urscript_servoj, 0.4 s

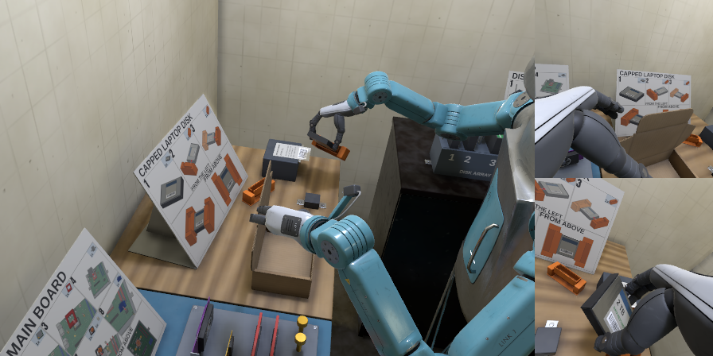R joints 39 45 -22 107 36 -84 52, 552 -317 175, 8 21 -98, 94 -35 0, 63, tips 20 7 125, 22 85 125, 4 85 125. L joints 36 38 -8 115 62 -72 56, 532 192 292, 10 -77 -63, -99 -12 -1, 96, tips 15 12 123, 21 -106 124, 4 -106 125. Torso joints 324. Base. Camera 390 929 939, 20 -78 -59, -95 -30 7
servoj([0.6851, 0.7838, -0.3793, 1.8746, 0.6263, -1.4638, 0.9045]) # right
rq_move(87) # right
set_thumb([0.020, 0.007, 0.125]) # right
set_index([0.022, 0.085, 0.125]) # right
set_middle([0.004, 0.085, 0.125]) # right
servoj([0.6357, 0.6654, -0.1398, 2.0048, 1.0886, -1.2633, 0.9757]) # left
rq_move(0) # left
set_thumb([0.015, 0.012, 0.123]) # left
set_index([0.021, -0.106, 0.124]) # left
set_middle([0.004, -0.106, 0.125]) # left
set_torso([0.324])
set_base([0.000, 0.000, 0.0000])

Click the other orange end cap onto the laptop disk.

servoj([0.8194, 0.7092, -0.5775, 1.8728, 0.5229, -1.5812, 0.7674]) # right
rq_move(125) # right
set_thumb([0.022, 0.047, 0.117]) # right
set_index([0.021, 0.058, 0.121]) # right
set_middle([0.004, 0.071, 0.123]) # right
servoj([0.6348, 0.6655, -0.1390, 2.0047, 1.0896, -1.2627, 0.9751]) # left
set_base([0.000, 0.000, 0.0001])
